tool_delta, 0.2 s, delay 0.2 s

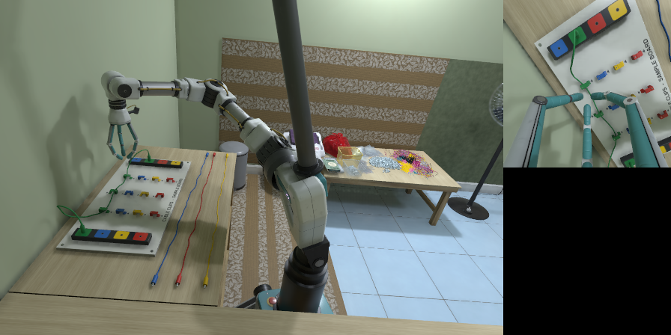R -463 607 1093, 0 100 0, 48 0 -88, 18, tips 0 -16 199, 13 8 200, -13 8 199. Base. Camera 732, 4 49 87, 100 -8 0

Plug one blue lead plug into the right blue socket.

R547478502500500549506t500497500i502502500m497502500
